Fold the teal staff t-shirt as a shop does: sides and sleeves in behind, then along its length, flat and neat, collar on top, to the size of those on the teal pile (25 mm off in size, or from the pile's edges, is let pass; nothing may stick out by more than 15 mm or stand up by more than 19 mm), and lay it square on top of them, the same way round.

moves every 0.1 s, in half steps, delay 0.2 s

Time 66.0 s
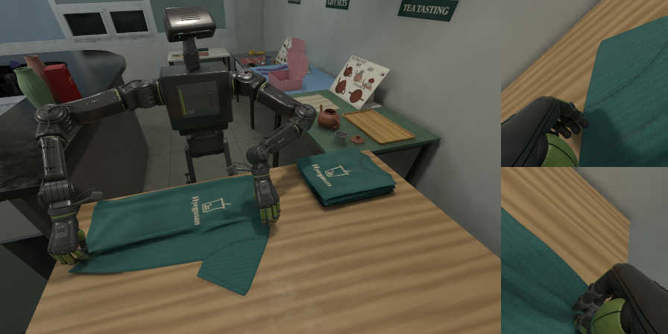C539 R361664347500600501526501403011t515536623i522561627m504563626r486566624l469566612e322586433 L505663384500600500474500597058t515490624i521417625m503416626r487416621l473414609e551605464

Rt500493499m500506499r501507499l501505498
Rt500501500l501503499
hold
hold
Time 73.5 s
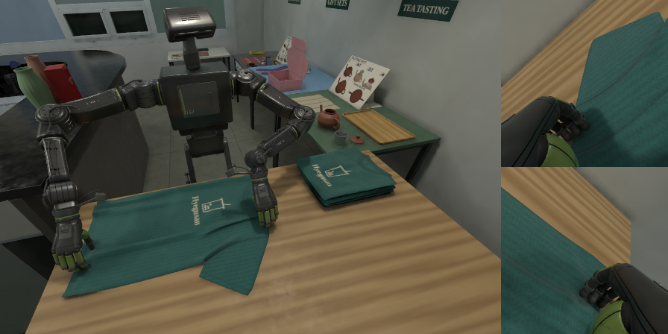C539 R362667348500600499525499403050t515513624i521578626m504577625r487578622l473579609e323586432 L503667385500600500475500597049t515486624i521422625m504422625r487422621l473421609e550607464

R497506509t500499500i500494500m500495500r500495500l500495500 L501506508t500496500i500505500m500505500r500505500l500505500
R497506509i500494500m500495500r500495500l500495500 L501506508t501496500i500505500m500505500r500505500l500505500
R498506511i500494500m500495500r500495500l500495500 L500506510t501495500i500505500m500505500r500505500l500505500
R498506511i500494499m500495500r500495500l500495500 L500506510i500505500m500505500r500505500l500505500
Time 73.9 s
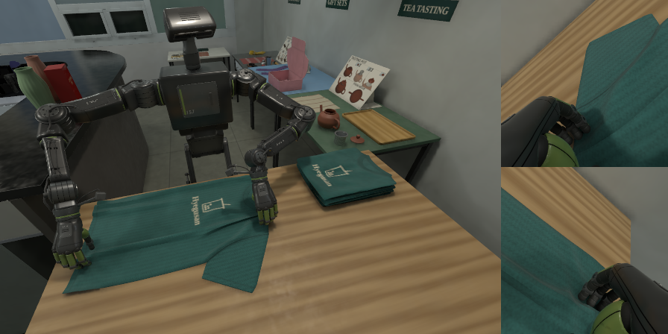C539 R362667349501600499525499403042t515515624i521572626m504571625r487571622l473572609e323586433 L503667386500600500475500597040t515483624i521427625m504428625r487429621l473428609e550607465

R498506511i500494499m500495500r500495500l500495500 L500506510t500495500i500505500m500505500r500505500l500505500
R498506511i500494500m500495500r500495500l500495500 L499506508t500495500i500505500m500505500r500505500l500505500
R498506511m500495500r500495500l500495500 L499506508t500495500i500505500m500505500r500505500l500505500
R498506511i500496500m500496500r500494500l500495500 L500506510t500495500i500505500m500505500r500505500l500505500
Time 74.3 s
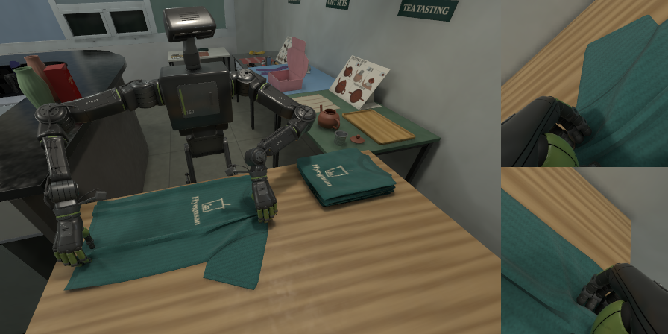C539 R361667350500600499526499403035t515515624i521566625m504565625r487565622l472565609e322586434 L502667387500600500475500597030t515478624i521432625m504434625r487435621l472434609e551607465

R496506511i500494500m500495500r500494500l500495500 Lt501494500i500505500m500505500r500505500l500505500
R496506511m500495500r500494500l500495500 L501506508t501494500i500505500m500505500r500505500l500505500
R498506511i500495500m500495500r500494500l500495500 L500506510t500494500i500505500m500505500r500505500l500505500
R498506511i500494500m500495500r500494500l500495500 L500506510t500494500i500506500m500505500r500505500l500505500
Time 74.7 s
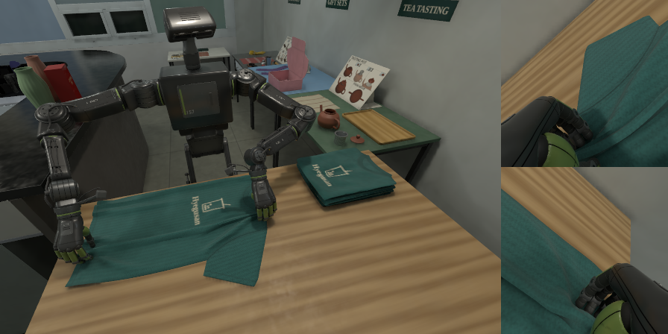C539 R361667351501600499525499403031t515514624i521560626m504559625r487558622l472559609e321586435 L502667388500600500474500597019t515473625i521438626m504440625r487442622l472440609e551608466

R498506511i500494500m500495500r500494500l500495500 L499506508t500494500i500506500m500505500r500505500l500505500
R498506511i500494499m500495500r500494500l500495500 L501506508t500493500i500506500m500505500r500505500l500505500
R498506511i500493499m500495500r500495500l501495500 L501506508t501492500i500507500m500506500r500505500l500506500
R497506509i500494499m500495500 L501506508t501492499i500507499m500506499r500505500
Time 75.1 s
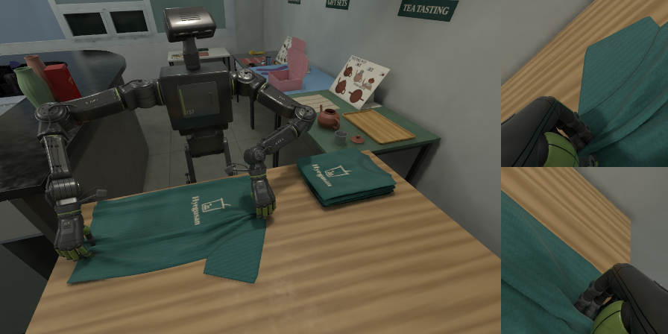C539 R361667352501600499525499403025t515513624i521554626m504553625r487550622l472553609e321586436 L502667389500600500475500597009t514468625i521443626m504446626r487448622l472447609e551608466

Rm500495500 Lt501491499i500509498m500506499
Rt501514499i499497499m500499499l500499500 Lt501488496m500504498
Rt502528495i499491496m501497497 Lt503475491i498513495m500507496
Rt503539489i498485493m501493496 Lt504463483i497520491m501511494
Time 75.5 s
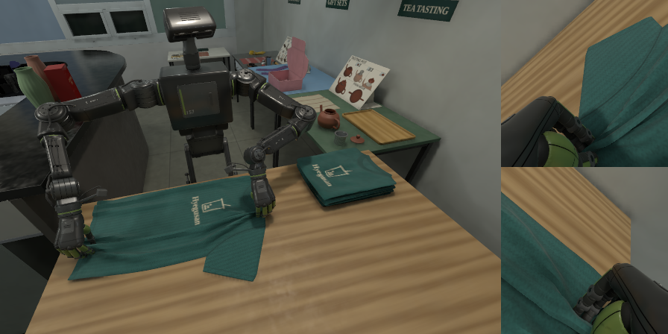C539 R361667352500600500525499403017t515515624i521548625m504547625r487547622l473549609e320586436 L502667389500600500475500597003t515466626i522448626m504449626r487451622l472451609e552608466

Rt503533488i498484492m501492496 Lt505461481i497521490
Rt503530489m501491497
Ri498484492 Lr501502499
Rt503531488
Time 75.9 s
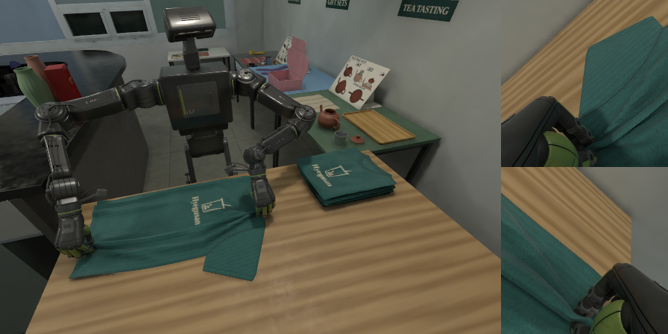C539 R361667353500600500525500403001t515530623i520545624m505546624r487547622l472549609e320586436 L502667389500600500475500597001t515465625i522448626m505448626r487451622l472451609e552608466

Rt504532487
Rt504533487m502493496
hold
R499500504 L501502506
R499492506 L501496508
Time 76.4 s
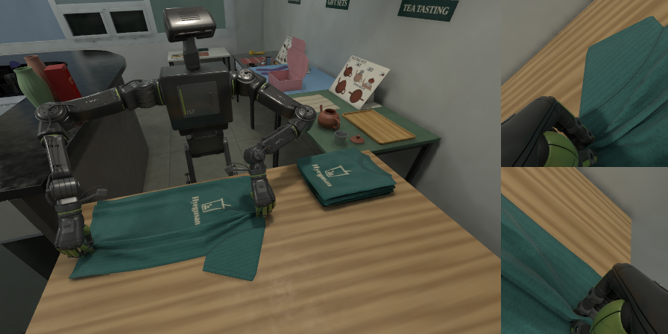C539 R361667353500600500525500403000t515530624i521545624m504545624r487547622l472549609e320586436 L502667389500600500475500597001t515464625i522448626m505448626r487451622l472451609e552608466

R499480508502500502500 L500482510502500502500m500512494
R498464511 L498466513502500502500
R496454513502500500500 L500456514502500500500
R499452514504500499500e490484512 L499454516502500502500
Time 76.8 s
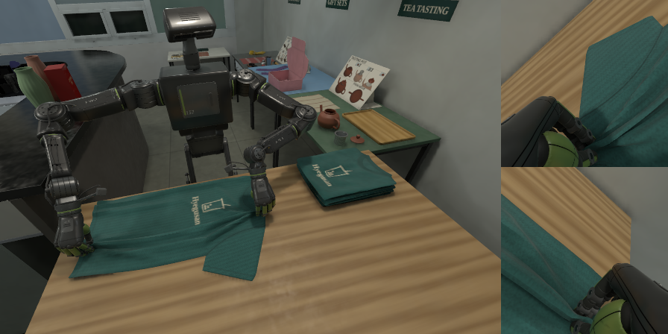C539 R360664353500600501525501403000t516531624i521546624m505546625r487547622l472549609e319585438 L502665390499600501474499597001t515464625i522448626m503449626r487452622l472451609e553606467

R498460513 L500460514504500501500
R499468508502498502500 L501470508
R499482506 L501484506
hold
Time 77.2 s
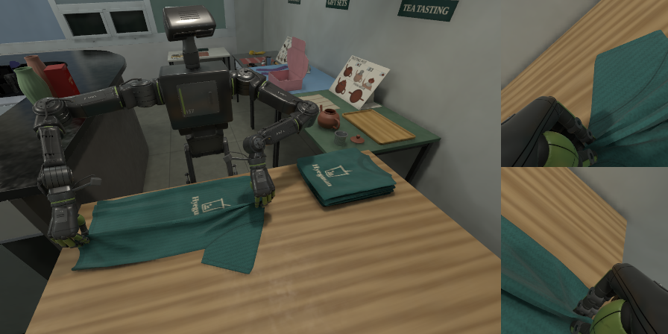C539 R359655356499600503525503403000t516531624i521546624m505546625r487547622l472549609e317582441 L501656393499600503474497597001t515464625i522448626m502449626r488453622l472451609e554602467

hold
hold
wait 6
R499488508502500500500 L499488508502500502500
R496478513504500501500 L499480516
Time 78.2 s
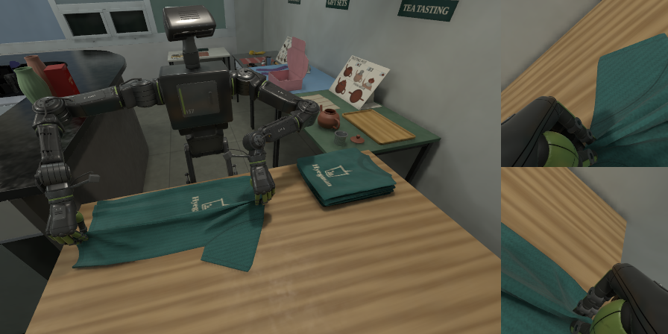C539 R359654356499600504526504403000t516531624i521546624m505546625r487547622l472549609e317582441 L501655394499600504474496597001t515464625i522448626m502449626r488453622l472451609e554602467

R497472517504500501500 L498472521504500501500
R498470521504500501500 L496470521506500501500
R494466523506500501500 L496468521506500501500
R494464525506500501500 L496466525506500501500e506478499
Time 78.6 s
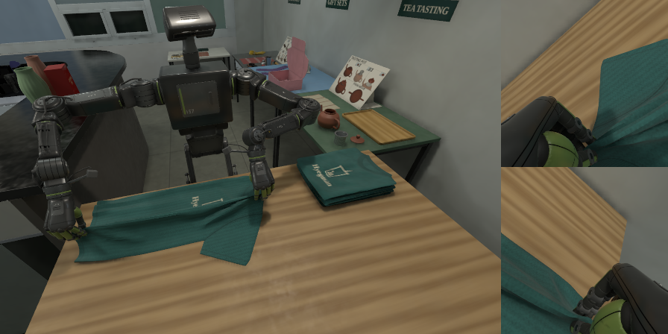C539 R358649359498600507526507404000t516531624i521546624m505546625r487547622l472549609e315581444 L500649397498600507474493596001t515464625i522448626m502449626r488453622l472451609e555599467

R495462527507500503500 L495464527507500503500
R495462529507500503500 L493464530507500503500
R495458529506500501500 L495460531507500503500
R493460532509500503500 L493460532509500503500
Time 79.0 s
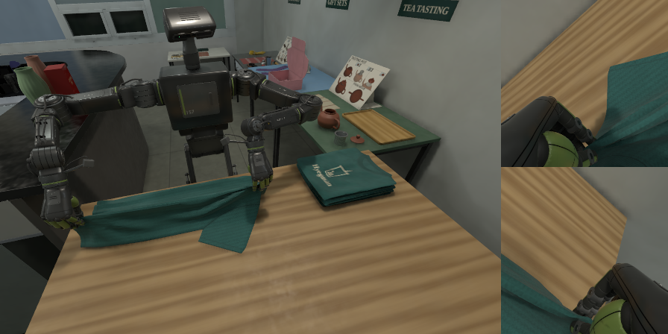C539 R357641365497599511526512404000t516531624i521546624m505546625r487547622l472549609e313581448 L499642403497599512474488596001t515464625i522448626m502449626r488453622l472451609e556595468

R494458534509500503500 L494460534508500501500
R494458536508500501500 L492458534506502501500
R492456536508500501500 L492458536507500503500
R492456536507500503500 L492458536509500503500
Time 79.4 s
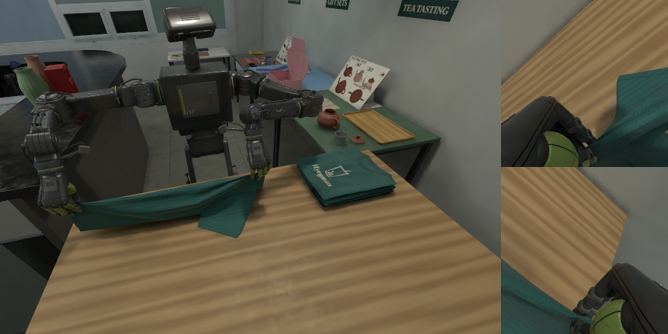C539 R355633372496598517525518405000t516531624i521546624m505546625r487547622l472549609e311581453 L497633410496598517475483595001t515465625i522448626m502449626r488453622l472451609e557591468

R492458536507500503500 L493460538509500503500
R492460536509500503500 L493462538506500501500
R493464538509500503500 L493464538506500501500
R493466538506500501500 L492466536509500503500e502474500
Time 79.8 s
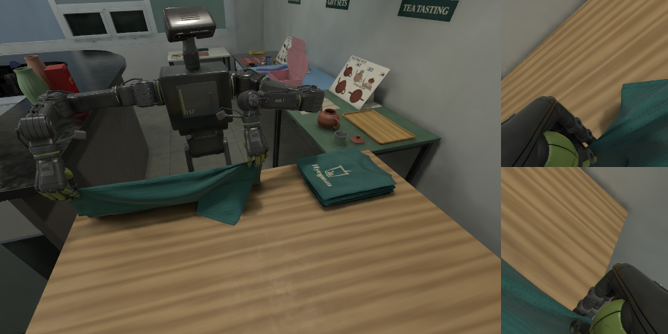C539 R353624380494597522525523406000t516531624i521546624m505546625r487547622l472549609e310582456 L495625418494597522475477594001t515465625i522448626m502450626r488453621l472451609e558587468

R493468538506500501500 L493470538509500503500
R493468540509500503500 L493470538507500503500
R492470536509500503500 L493472538507500503500
R494476536 L494476536506500501500e500478502
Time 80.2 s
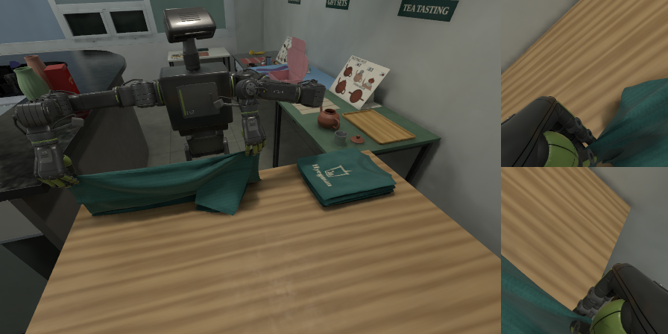C539 R350617388493596527524528407000t516531624i521546624m505546625r487547622l472549609e308583460 L493618426493596527475472593001t515465625i522448626m502450626r488453621l472451609e558582469

R494478534506500501500 L493478532506502501500e501464506
R493478532506500501500 L493480532506500501500e505472507
R495482527504498501500 L495484529504500501500e501478506
R496484523504500501500 L496486523504500501500e503482506
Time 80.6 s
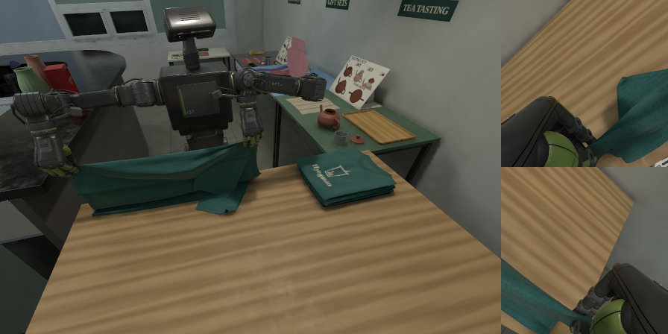C539 R349613395492595531524532409000t516531624i521546624m505546625r487547622l472549609e308584463 L491613433492595531476467591001t515465625i522448626m502450626r488453621l472451609e558577470

R499490514 L500492514e501490504
hold
L502498502
hold
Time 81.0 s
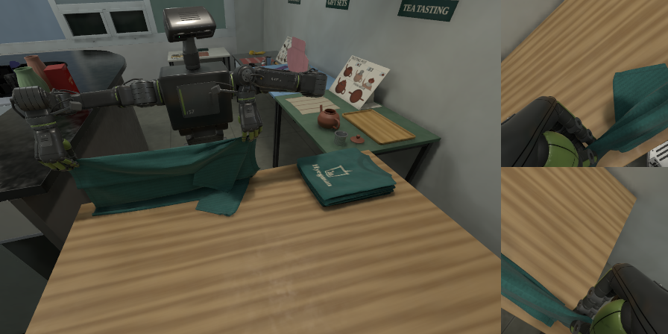C539 R348611398492594533524534409000t516531624i521546624m505546625r487547622l472549609e307584464 L490612436492594533476466591001t515465625i522448626m502450626r488453621l472451609e558574471

hold
hold
hold
hold
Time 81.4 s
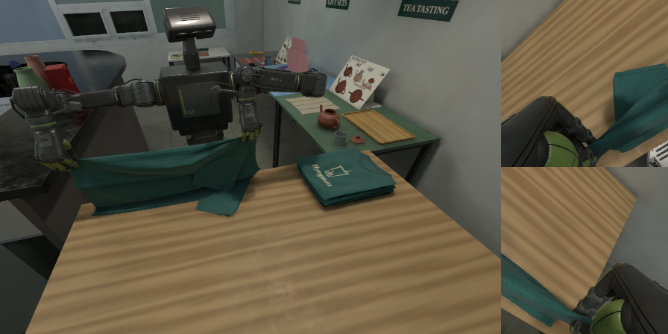C539 R348611398492594533524534409000t516531624i521546624m505546625r487547622l472549609e307584464 L490611436491594533476466591001t515465625i522448626m502450626r488453621l472451609e558574470

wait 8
R500494510 L499490508
R499492516 L499480514
R498492521 L497476519e501474508
R496494523e498514513 L496478523e504466513
R494496525502500502500 L496484525502500502500e502474512
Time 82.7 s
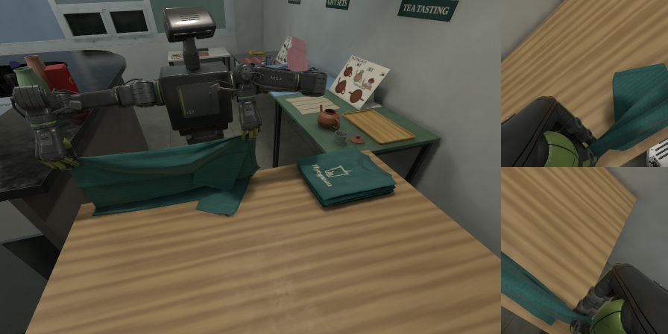C539 R347610400492594533524534409000t516531624i521546624m505546625r487547622l472549609e307585465 L489609438491594533476466591001t515465625i522448626m502450626r488453621l472451609e558571471

R496496523 L497490527
R497498519504498501500 L496494525504500501500
R499496514506500501500 L498494521504500501500
R499498508504500501500 L498496513
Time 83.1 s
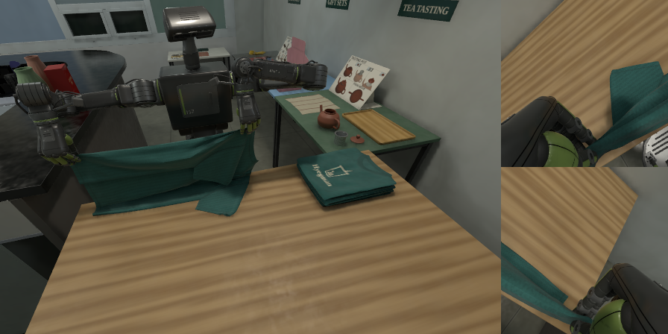C539 R346610405491594534524535410000t516531624i521546624m505546625r487547622l472549609e307587468 L488606443491593534476464590001t515465625i522448626m502450626r488453621l472451609e559567473

R503498504 L501498506
hold
hold
hold
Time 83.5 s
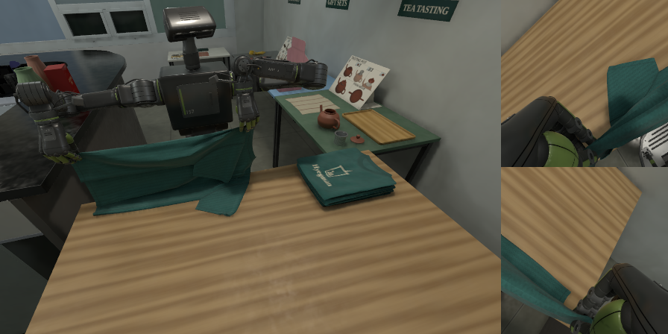C539 R346610406490593536524538411000t516531624i521546624m505546625r487547622l472549609e307587468 L487606445490593536476463590001t515465625i522448626m502450626r488453621l472451609e558567473

hold
hold
hold
hold
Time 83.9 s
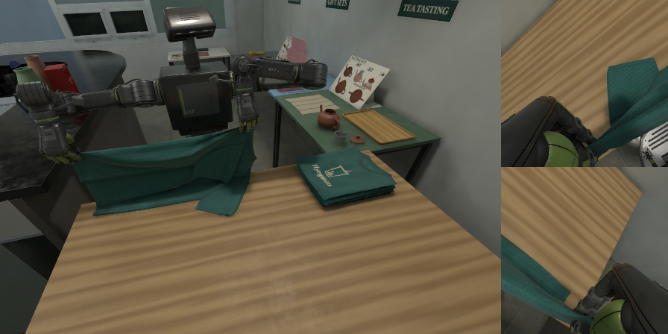C539 R346610406490593536524538411000t516531624i521546624m505546625r487547622l472549609e307587468 L488606445490593536476463590001t515465625i522448626m502450626r488453621l472451609e558567473

hold
hold
hold
hold
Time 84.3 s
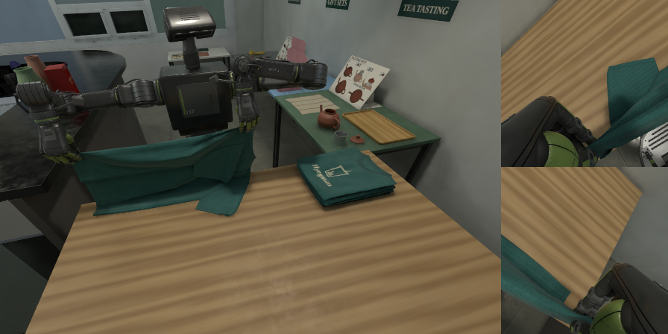C539 R346610406490593536524538411000t516531624i521546624m505546625r487547622l472549609e307587468 L488606445490593536476463590001t515465625i522448626m502450626r488453621l472451609e558567473

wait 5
R503504495 L504510497502500502500
R504512489504500501500 L503522495504500501500
R505516485506500501500 L504526491504500501500
R507518482504500501500 L505524485504500501500
R508518478507500503500 L508520478507500503500
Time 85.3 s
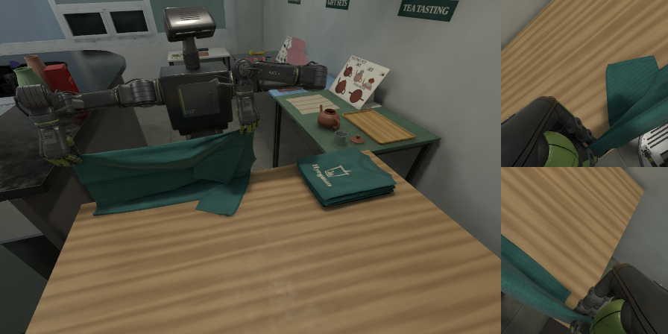C539 R346613404490592539524540412000t516531624i521546624m505546625r487547622l472549609e307586466 L488610444490592538476461589001t515465625i522448626m502450626r488453621l472451609e559570472

R508518474507500503500 L511516472507500503500
R509518472507500503500 L514512465504500501500
R511520472507500503500 L513510459504500501500
R511522472509500503500 L513512457506500501500
